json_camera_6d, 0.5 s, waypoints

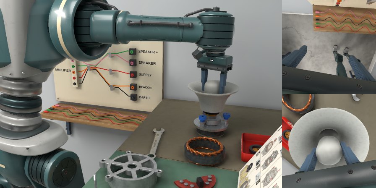R 254 -19 1045, 2 95 32, -73 -20 65, 58. L -445 -214 1418, 2 95 31, 86 15 -49, 110. Base. Camera 481, -2 -95 -31
{"right": {"position": [0.254, -0.019, 1.045], "rotation": [-0.685, 0.243, -0.686, -0.728, -0.204, 0.655], "gripper": 0.058}, "left": {"position": [-0.445, -0.214, 1.418], "rotation": [0.511, -0.275, 0.814, 0.859, 0.146, -0.491], "gripper": 0.110}, "base": [0.000, 0.000, 0.000]}

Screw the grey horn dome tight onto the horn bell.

{"right": {"position": [0.254, -0.018, 1.045], "rotation": [-0.956, -0.070, 0.285, 0.293, -0.303, 0.907], "gripper": 0.053}, "left": {"position": [-0.444, -0.214, 1.418], "rotation": [0.512, -0.275, 0.814, 0.859, 0.146, -0.491], "gripper": 0.110}, "base": [0.000, 0.000, 0.000]}
